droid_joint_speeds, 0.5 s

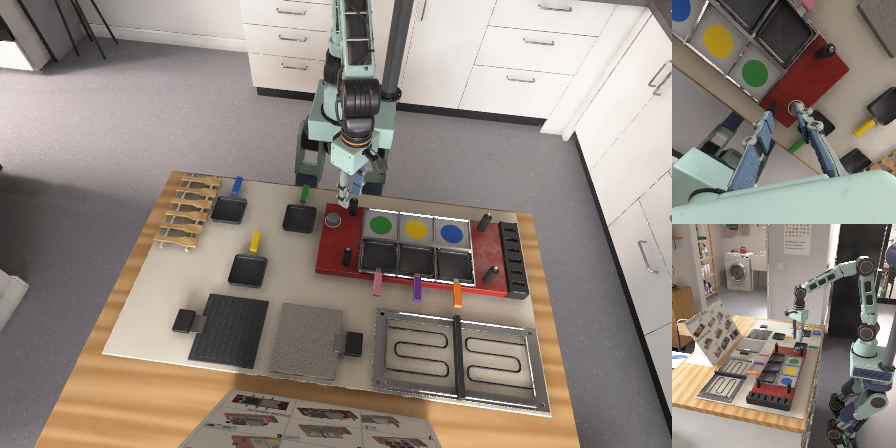R joints 17 9 28 112 -4 60 -45, 428 61 156, 0 0 -100, 85 -53 0, 40. Torso joints 354. Base. Camera 1036 79 892, -57 -5 -82, -13 99 4

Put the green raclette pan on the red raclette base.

[0.24, -0.17, -0.35, 0.54, 0.10, -0.40, 0.85, 0.71, 0.000, 0.000, 0.000, 0.000]
